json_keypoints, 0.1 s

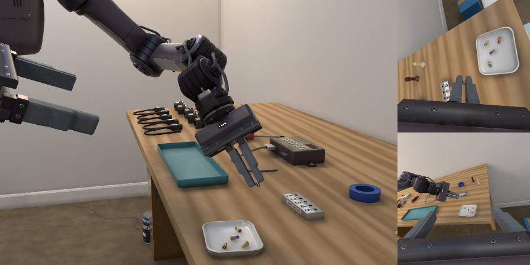R 443 -178 263, 52 78 -35, 74 -61 -28, 110. L 564 134 86, 57 -18 -80, -81 -27 -52, 6. Camera 777 -565 334, -41 89 -22, 91 41 -1
{"right": {"points": [381.4, -271.8, 305.7, 395.3, -138.2, 281.8, 491.2, -217.9, 245.1]}, "left": {"points": [495.7, 156.0, 181.4, 553.8, 130.3, 78.8, 575.1, 137.4, 92.4]}}

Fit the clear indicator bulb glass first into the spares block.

{"right": {"points": [381.4, -271.8, 305.6, 395.3, -138.2, 281.7, 491.3, -218.0, 245.2]}, "left": {"points": [526.1, 171.8, 189.3, 574.3, 162.2, 79.1, 596.9, 162.8, 92.0]}}
